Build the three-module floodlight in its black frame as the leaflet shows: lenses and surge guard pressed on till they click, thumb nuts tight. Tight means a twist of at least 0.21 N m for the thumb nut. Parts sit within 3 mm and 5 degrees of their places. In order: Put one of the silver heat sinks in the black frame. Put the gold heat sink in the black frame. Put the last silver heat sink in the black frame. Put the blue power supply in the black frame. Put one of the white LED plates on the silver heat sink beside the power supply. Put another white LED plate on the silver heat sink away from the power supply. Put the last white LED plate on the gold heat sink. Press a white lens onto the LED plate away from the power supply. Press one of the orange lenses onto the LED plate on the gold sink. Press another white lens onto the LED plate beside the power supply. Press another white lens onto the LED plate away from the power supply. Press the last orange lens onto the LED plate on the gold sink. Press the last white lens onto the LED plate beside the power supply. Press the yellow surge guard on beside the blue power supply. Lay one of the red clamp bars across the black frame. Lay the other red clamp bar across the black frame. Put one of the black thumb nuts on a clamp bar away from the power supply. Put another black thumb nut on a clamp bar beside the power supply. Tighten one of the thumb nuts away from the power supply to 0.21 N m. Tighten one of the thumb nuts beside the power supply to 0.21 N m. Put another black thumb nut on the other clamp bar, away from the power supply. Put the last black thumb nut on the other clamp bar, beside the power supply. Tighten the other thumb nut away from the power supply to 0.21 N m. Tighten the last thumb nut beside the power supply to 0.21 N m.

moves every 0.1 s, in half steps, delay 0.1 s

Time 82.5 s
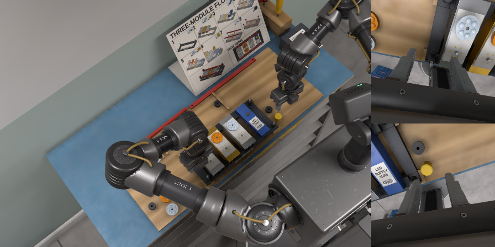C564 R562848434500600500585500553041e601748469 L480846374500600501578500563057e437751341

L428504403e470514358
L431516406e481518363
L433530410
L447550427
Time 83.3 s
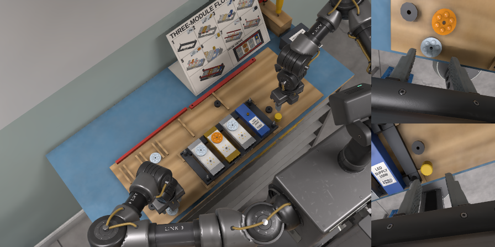C564 R562848433500600500585500553041e601748469 L457859343500600500578500563057e430762297

L500508500
hold
hold
L500514500
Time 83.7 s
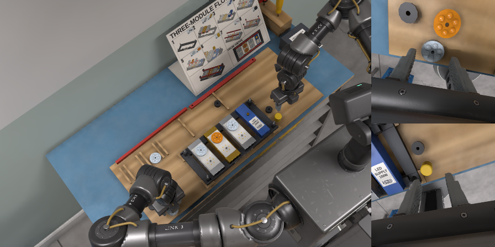C564 R562848434500600500585500553041e601748469 L456862343500600500578500563057e430764297

L500528500
L502534498
L502530498
L500520498
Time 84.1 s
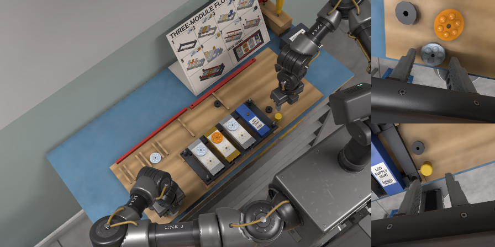C564 R562848434500600500585500553041e601748469 L456867343500600500578500563057e430767298

L500510500500500500460
L500502502500500500460
L500502500500500500460
L500502500500500500460
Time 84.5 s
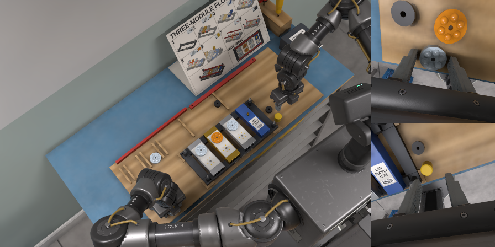C564 R562848434500600500585500553041e601748469 L456870343500600500578500563046e430768299

L500500500500500500490
L500500500500500500490
L500500500500500500490
hold
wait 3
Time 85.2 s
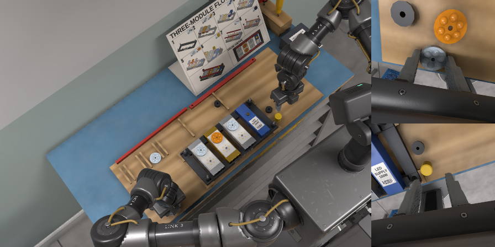C564 R562848434500600500585500553041e601748469 L456870343500600500578500563043e430768299

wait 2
L500484500
L502462500
L504432504
L511412511
